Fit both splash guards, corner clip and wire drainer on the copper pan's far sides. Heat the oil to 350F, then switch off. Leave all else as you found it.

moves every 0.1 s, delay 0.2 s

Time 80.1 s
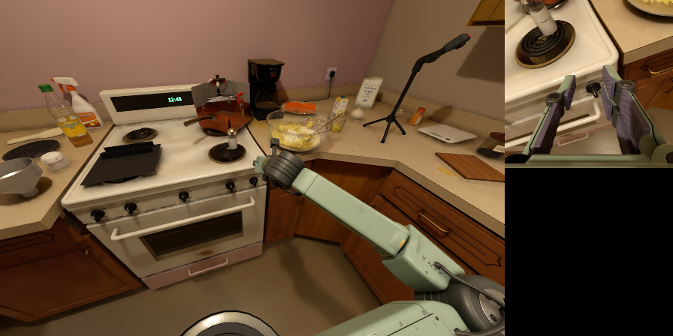C539 R510603373482554582597521508034e584590261

R498550503506491492500e496528488
R497547503505492493500e495526491
R497535502504494495500e496520493
R498525501503496496500
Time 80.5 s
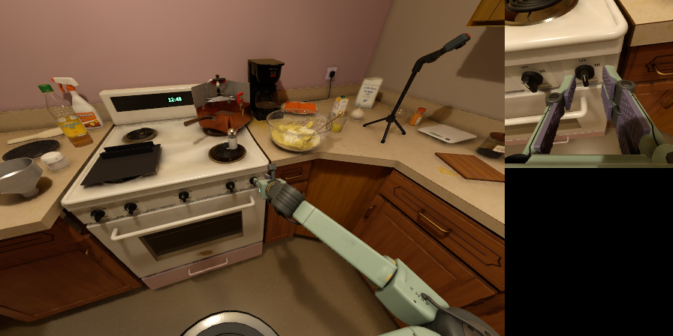C539 R510624374476548585597507524034e583605253

R500512501
hold
hold
hold
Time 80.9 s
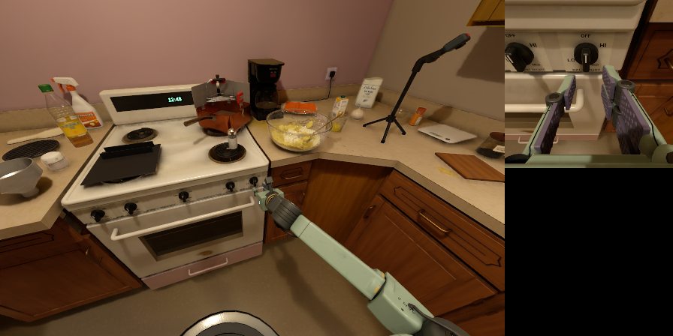C539 R509635375473545585595500530034e582612251

R498500503502500501500
R496502507506500502500
R494504512509500503500
R493504515511500504500e481545497
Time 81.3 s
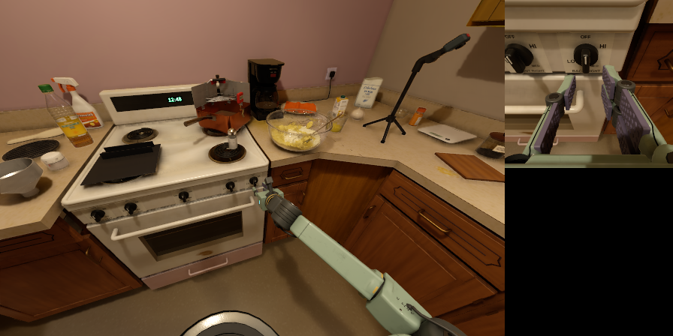C539 R509635375472543586595500531034e581612251

R492504515511500503500e478545498
R494504513508500502500e479538499
R495502511505500501500
R497502510
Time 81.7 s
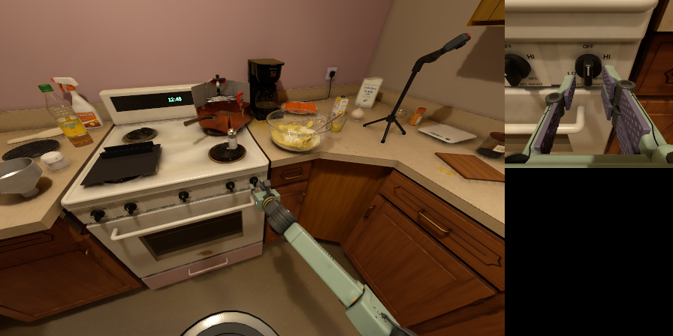C539 R506637381471529591595500531034e575629250

R498501506e494507504
Re497505501
hold
R500500499500500500466
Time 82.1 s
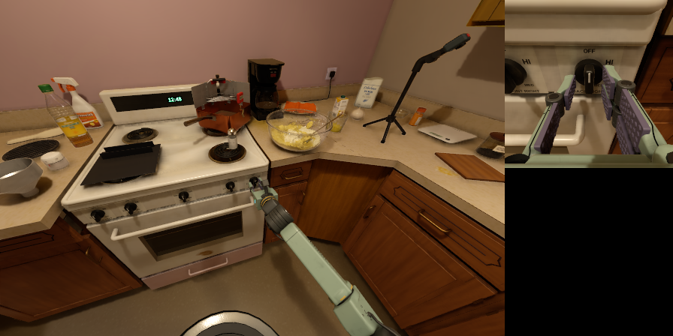C539 R505638385471526592595500531034e570636252

hold
R500500500
hold
hold
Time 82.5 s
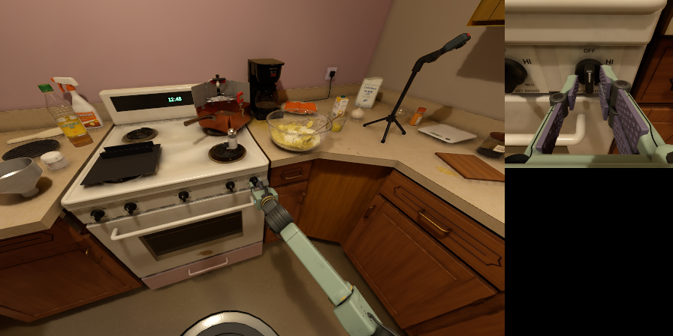C539 R505637384471526592595500531023e570636252

hold
hold
hold
hold
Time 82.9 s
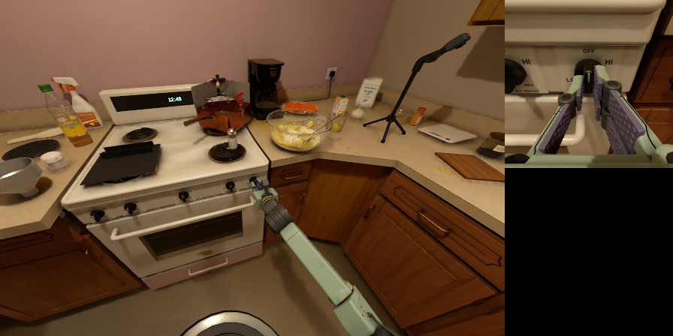C539 R505637385471526592595500530012e570636252

hold
R499500500498500505500e496506498
R500500500497500510500e492511496
R500500500496500514500
R500500500495500515500
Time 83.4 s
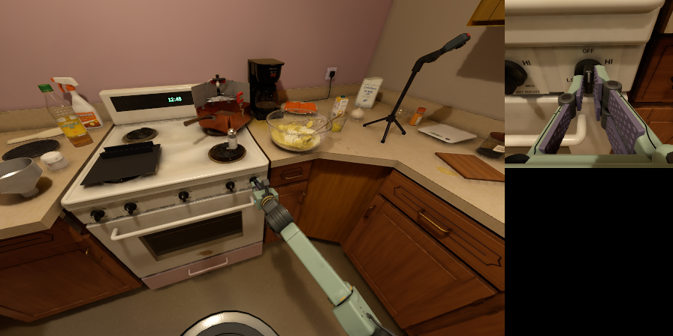C539 R505637385470526592595504531012e569637252

R500500500495500516500
R500500500495500516500
R500500500495501516500
R500500500495501517500
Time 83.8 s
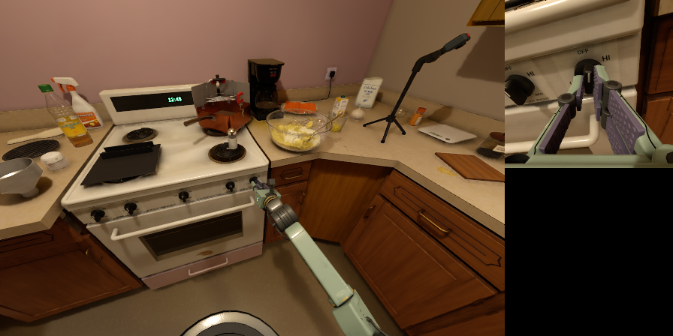C539 R505637385464525590592526530012e568639251

R500500500494501518500
R500500500494500518500e501499498
R500500500495501517500
R500500500495501517500e501498498
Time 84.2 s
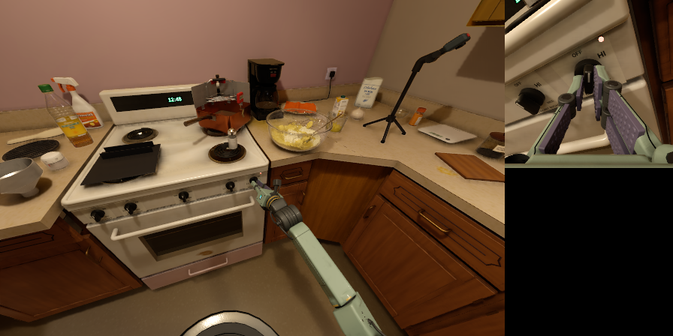C539 R505637385458523588582550526012e568639250

R500500500495500517500
R500500500495500517500
R500500500495500515500
R500500500495500514500
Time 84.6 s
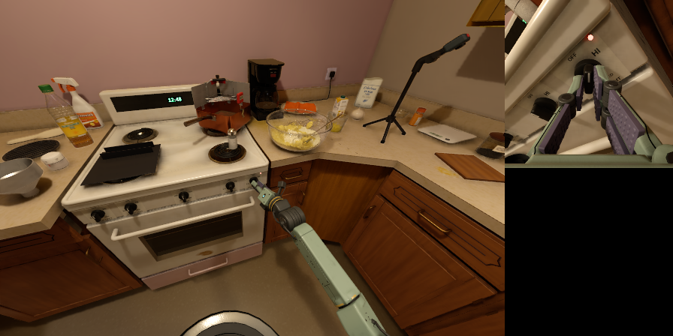C539 R505638385453518586567571522012e569638249

R500500500496501513500
R500500500496501511500
R500500500498500507500
hold
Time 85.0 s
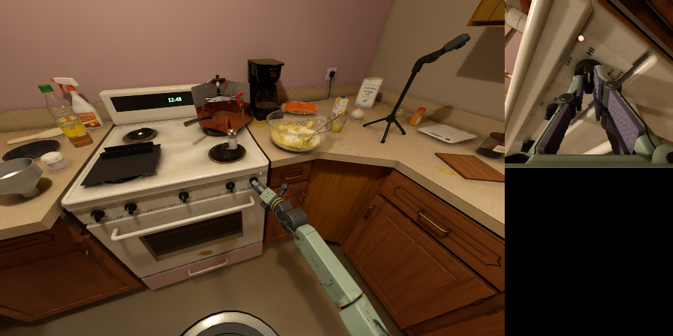C539 R506638385450514585551584516012e570636249

hold
R500500500500500500500
hold
hold
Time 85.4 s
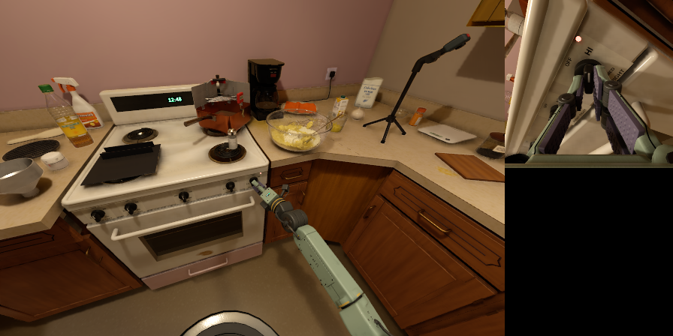C539 R506638385449513585548587515012e570636249

hold
hold
hold
hold
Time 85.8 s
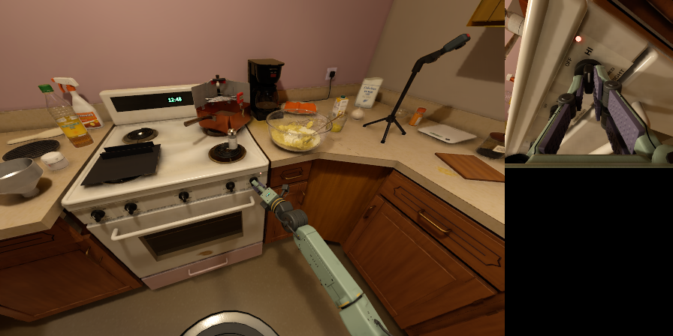C539 R506638385449513585548587515012e570636249

hold
hold
hold
hold
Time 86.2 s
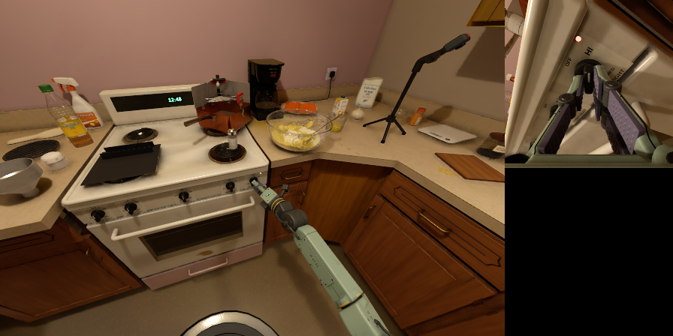C539 R506638385449513585548587515012e570636249

hold
hold
hold
hold
